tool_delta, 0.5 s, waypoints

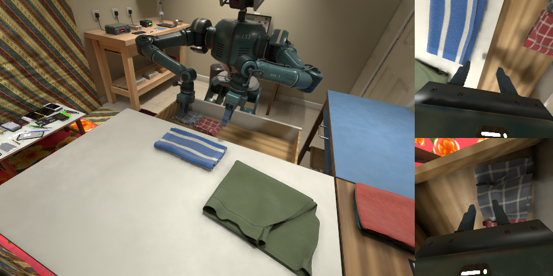R -89 564 918, -12 99 -2, 44 7 90, 38. L 105 416 643, -18 98 -7, 36 13 92, 59. Base. Camera 1275, 4 62 78, 100 -7 0

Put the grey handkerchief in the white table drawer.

R513498545498504506500 L500500500 B500500500
